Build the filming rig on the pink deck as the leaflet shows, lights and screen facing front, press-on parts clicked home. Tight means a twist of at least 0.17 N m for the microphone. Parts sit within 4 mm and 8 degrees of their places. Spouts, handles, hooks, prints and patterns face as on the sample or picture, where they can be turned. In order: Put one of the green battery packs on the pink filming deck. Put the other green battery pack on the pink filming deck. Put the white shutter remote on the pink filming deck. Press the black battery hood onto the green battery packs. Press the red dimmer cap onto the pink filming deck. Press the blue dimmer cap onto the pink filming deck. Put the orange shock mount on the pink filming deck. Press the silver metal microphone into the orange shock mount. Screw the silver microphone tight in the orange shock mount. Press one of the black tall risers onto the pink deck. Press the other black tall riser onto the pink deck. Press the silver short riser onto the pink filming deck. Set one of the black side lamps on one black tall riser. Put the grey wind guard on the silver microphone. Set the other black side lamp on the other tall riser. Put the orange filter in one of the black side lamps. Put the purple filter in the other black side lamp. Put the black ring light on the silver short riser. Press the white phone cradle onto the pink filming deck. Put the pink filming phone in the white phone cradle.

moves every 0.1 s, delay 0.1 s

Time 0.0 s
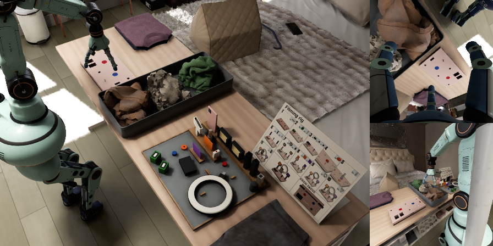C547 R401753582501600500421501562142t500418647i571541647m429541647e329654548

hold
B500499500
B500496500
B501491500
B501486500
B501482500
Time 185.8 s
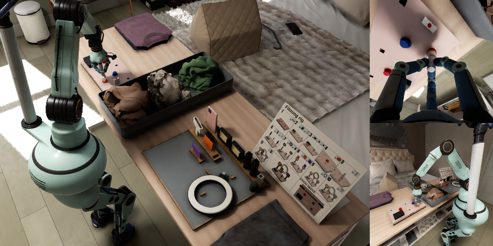C547 R387797619501600502423502437011t500487646i512506646m489507645e386673556

R500499499500553500500t500527481i467482471m532480471
R500499499500553500500
R500499500501553501500
R500499500501553501500
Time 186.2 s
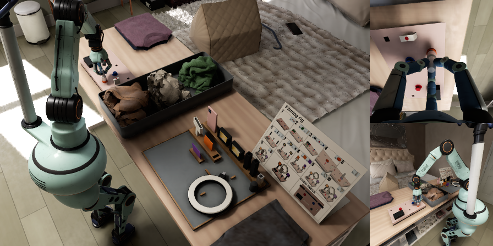C547 R387797619501600501401501511010t500487645i512507645m489507645e386673556

R500499500500552501500
R500499500500552501500
R500499500501553500500
R500499500501553500500
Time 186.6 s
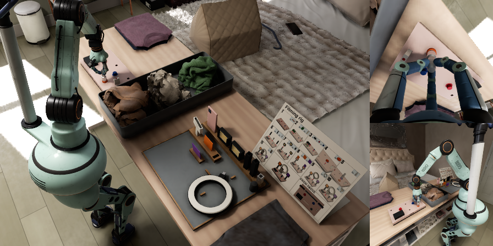C547 R387797618501600501438499578010t500487645i512507645m489507645e386673556

R500498500500552501500
R500498500500552501500
R500499500501553501500
R500498500501553500500
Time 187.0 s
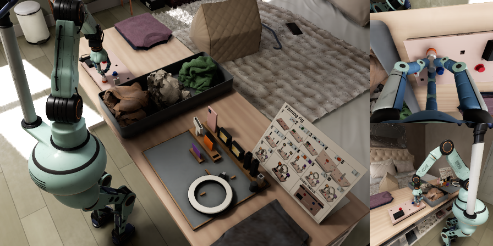C547 R387797618501600501511499599010t500487645i512507645m489507645e386673556

R500498500500553501500
R500499500501552501500
R500498500501553500500
R500498500500552500500
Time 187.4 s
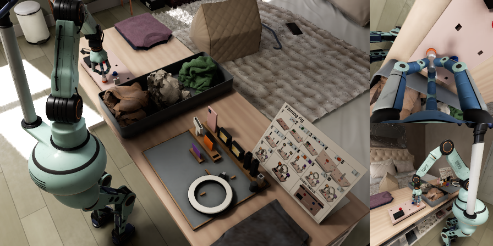C547 R387797618501600502578498562010t500487645i512507645m489507645e386673556

R500498500500552501500
R500498500501552501500
R500498499501553500500m531479471
R500498499501553500500
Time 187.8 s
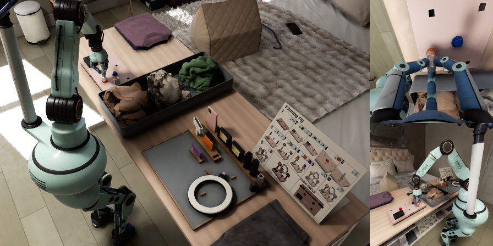C547 R387797619501600501599499489010t500487645i512507645m489507645e386673556

R500498499501553501500
R500498499501552501500
R500498499500553501500
R500498500500549500500
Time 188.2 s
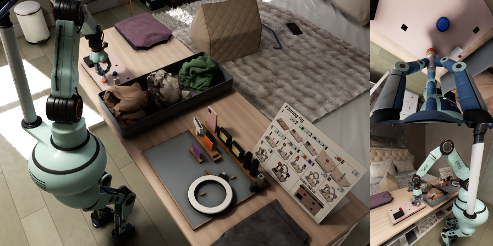C547 R387797619501600502562501422010t500487645i512507645m489507645e386673556

R500498500500531500500
hold
Rt500525484i469483474m529480475
R500498499500500500500t500520488i475486481m523483482
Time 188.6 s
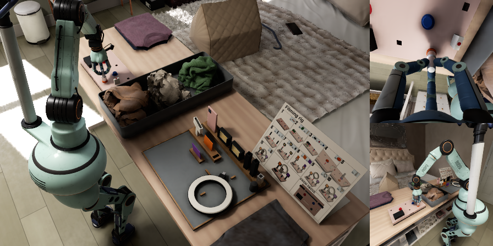C547 R387797619501600501530501404011t500487645i512507645m488507645e386673556

Rt500515492i481490487m517487488
R500498499500499500500t500505498i493496497m506495497
R500498500500498500500t500499500i501501500m500501500
R500499500500495500500t500498500i502502500m498502500
R500499500500489500500t500497499i503502499m497502499
R500499500500472499500
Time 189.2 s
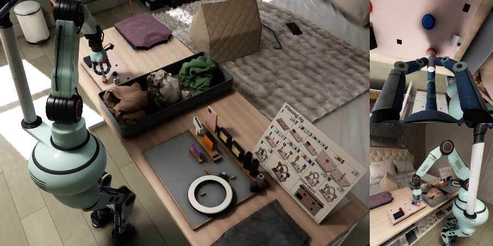C547 R387797619501600501533501406016t500484646i514508646m486508646e386673556

R500500500500455499500
R500501499500447500500t500498501i502501501m498501501
R500500500499446500500t500498501i502501501m498501501
R500500500500446499500t500498501i502501501m498501501
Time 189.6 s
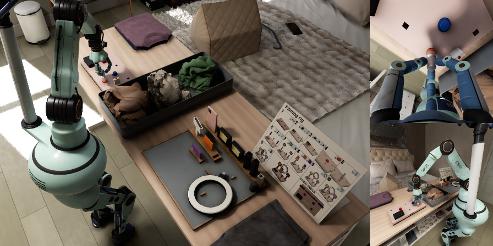C547 R387797618501600502580500440020t500482646i516509645m484509645e386673556

R500500500500445499500
R500500500499445499500t500499500
R500500500499445499500t500499500i501501500
R500500500500445500500
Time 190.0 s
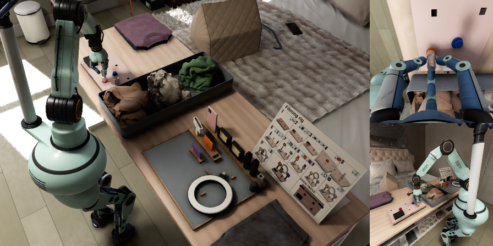C547 R387797618502600502599498516024t500480646i517510646m483510646e386673556

R500500500500446500500
R500500500499446499500
R500500500499445499500
R500500500500445499500
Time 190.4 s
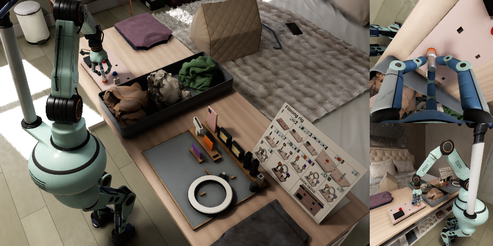C547 R387797618501600502556498583025t500479646i518511646m483510646e386673556

R500500500500446500500
R500500500499446499500
R500500500499445499500
R500500500499445499500
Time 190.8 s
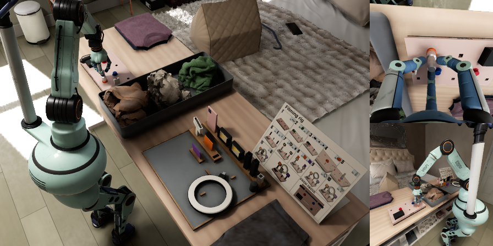C547 R387797618501600502478499598025t500479646i518511646m483510646e386673556

R500500500500446499500
R500500500500446500500
R500500500499446500500
R500500500499446499500
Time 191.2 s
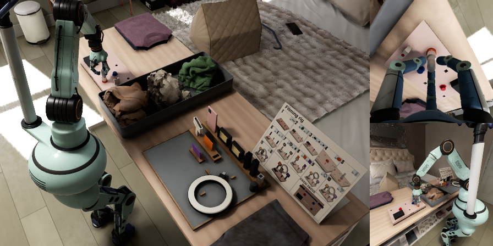C547 R387797618501600502414500551025t500479646i518511646m483510646e386673556

R500500500500446499500
R500500500500446499500
R500500500500445499500
R500500500500445499500
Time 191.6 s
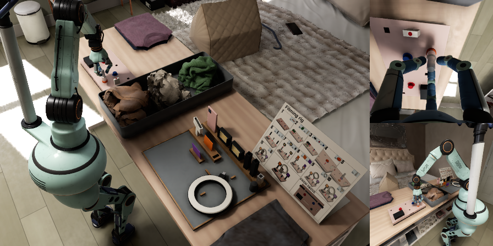C547 R387797618501600502404502472025t500479646i518511646m483510646e386673556

R500500500499445499500
R500500500499446499500
R500500500500450500500
R500500500500469500500
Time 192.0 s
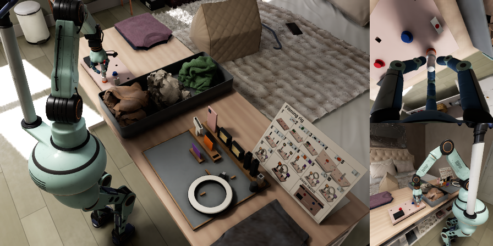C547 R387797618502600501455502411025t500479646i518511646m483510646e386673556

R500500500500488500500
hold
hold
R500499500500502500500t500505500i497498500m503498500
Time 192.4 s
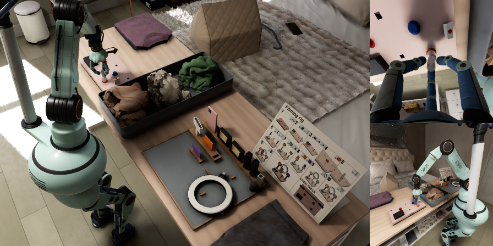C547 R386797618501600502482502402025t500479646i518511646m483510646e386673556

R500499500500503500500
R500500500500505500500i496498500m503498500
R500500500500509500500t500505500i496498500m504498500
R500500500500517500500t500499500i496498500
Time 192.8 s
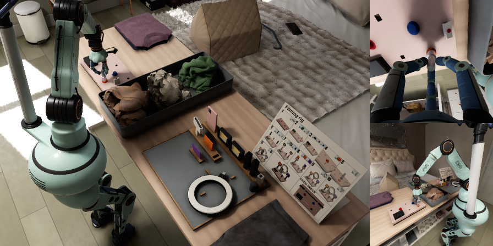C547 R387797618501600502478502403018t500483647i515509646m485508646e386673556

R500500500500526500500t500499500i496498500m504498500
R500501500500537500500t500507497i493496497m506496497
R500500500500547501500t500520490i479488486m520488486
R501500500501552501500t500529482i468482472m531481472
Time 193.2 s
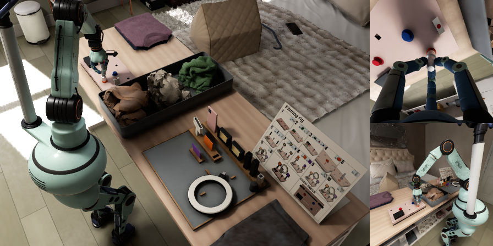C547 R386797618501600501443502418015t500483647i513507647m488508647e386673556

R501500500501552500500t500530480i466481469m533479469
R500499500500552500500
R500499500500553501500t500528481i467482470
R500499499501553501500
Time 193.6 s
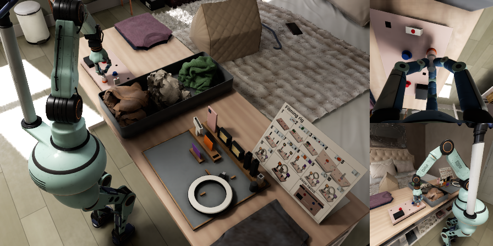C547 R387797619502600502402502481011t500487646i512506645m490509645e386673556

R500499499501552501500i466482470m531478471
R500499500500553501500
R500499500500552501500
R500499499501552501500
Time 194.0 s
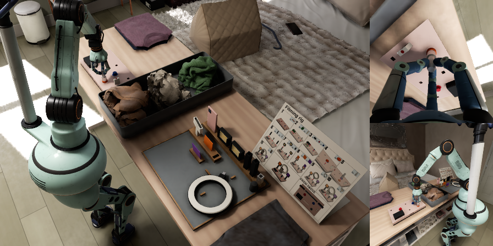C547 R387797619501600501424500565010t500487645i512506645m490509645e386673556

R500499499501552501500
R500499500500552501500
R500499500500553501500
R500499500501553500500i466483470
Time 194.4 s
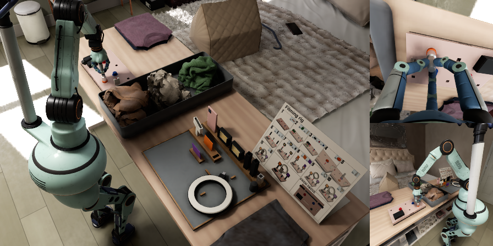C547 R387797619501600501482499598010t500487645i512506645m490509645e386673556

R500499500501553500500
R500499500501553501500
R500499500501552501500
R500498500500552501500
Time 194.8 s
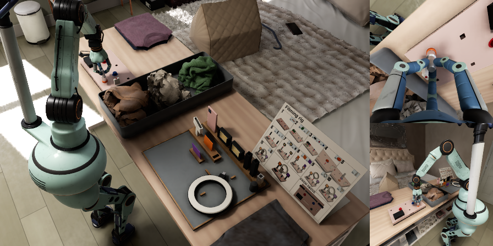C547 R387797619501600502557498582010t500487645i512507645m490509645e386673556

R500498500500553501500
R500499500501553500500
R500498499501553500500
R500498499501553501500
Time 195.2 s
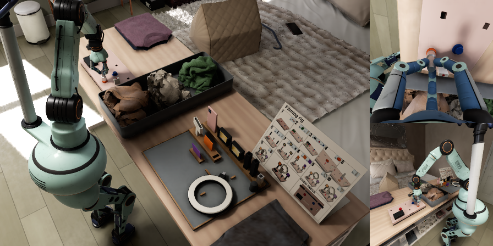C547 R387797619501600501598499518010t500487645i512507645m490509645e386673556

R500498500501553501500i465484470m531477471
R500498500500552500500
R500498500500552500500
R500498499501552500500
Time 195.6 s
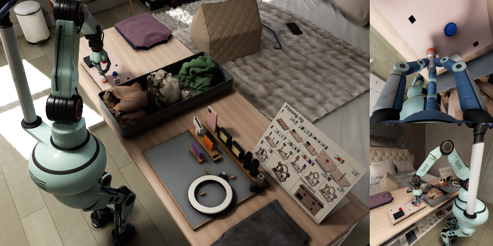C547 R387797619501600501577500436010t500487645i511507645m490509645e386673556

R500498499501549500500
R500498499500531500500
R500498500500512500500
hold
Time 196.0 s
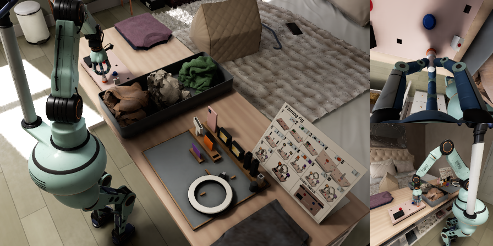C547 R387797619501600501531501405010t500487645i511507645m490508645e386673556

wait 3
R500497499
hold
R500496499i465485470
hold
hold
R500500499
hold
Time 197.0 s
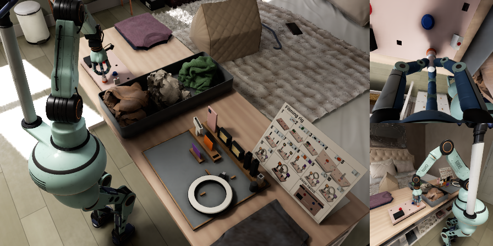C547 R387797619501600502530501405010t500487645i511507645m490508645e386673556

R500499499
hold
R500500500
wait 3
R500498499500499500500t500520488i474488481m524483481
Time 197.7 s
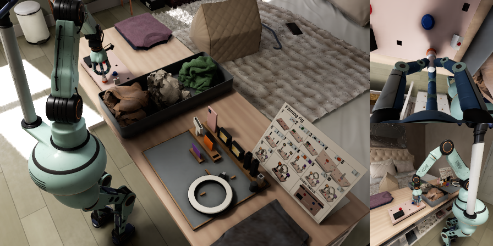C547 R387797619501600502530501405010t500487645i511507645m490509645e386673556

R500496499500498500500t500506497i491497496m508494496
R500496499500495500500t500499500i501501500m499501500
R500497499500489500500t500497500i503502500m497502500
R500498500500472500500t500497499i503502499m497502499
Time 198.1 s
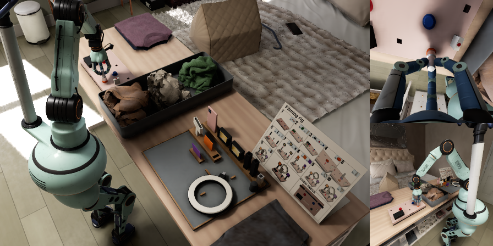C547 R387797618501600501535501407015t500484646i513508646m488509646e386673556

R500499500500455499500t500498499
R500500500500448499500
R500500500499446499500t500499501i502501501m498501501
R500500500499445499500t500498501i502501501m497500501
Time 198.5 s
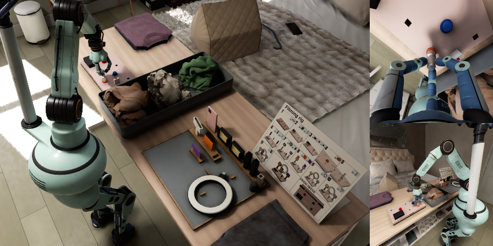C547 R387796618501600502585500448020t500482645i515509645m486511645e386673556

R500500500500446500500t500498501i502501501
R500500500500446500500i502501501
R500500500499446499500t500499500
R500500500499445499500t500499500m499500500
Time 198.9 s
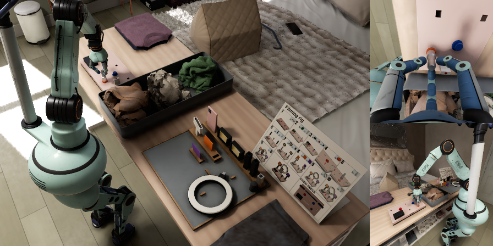C547 R387796618501600502597498526024t500480646i517511646m483510646e386673556

R500500500500445500500i501500500
R500500500500446500500m499500501
R500500500499446499500
R500500500499445499500
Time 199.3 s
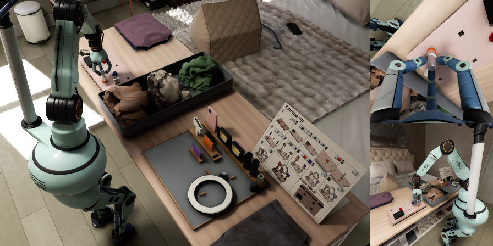C547 R387796618501600502547498588026t500479646i518511647m482511646e386673556

R500500500500445499500
R500500500500446499500
R500499500499446499500
R500500500499446499500
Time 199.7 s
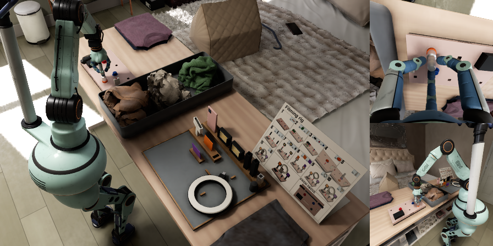C547 R387796618501600502467499594026t500479646i518511647m482511647e386673556

R500500501499446500500
R500500500499445500500
R500500500500446499500
R500500500500446499500
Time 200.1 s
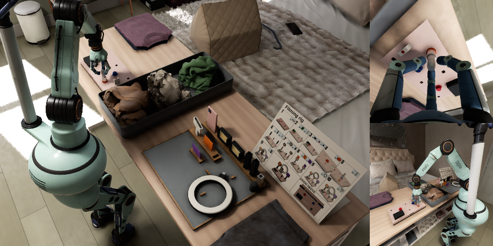C547 R387796618501600502405501532026t500479646i518511647m482511647e386673556

R500500500500445499500
R500500500500445499500
R500500500499446499500
R500500500499446499500
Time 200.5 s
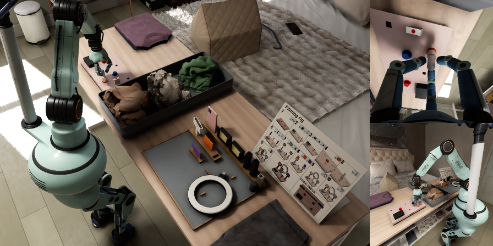C547 R387796618501600502408502462026t500479646i518511647m482511647e386673556

R500500500500445500500
R500500500500445500500
R500500500500449499500
R500500500500469499500
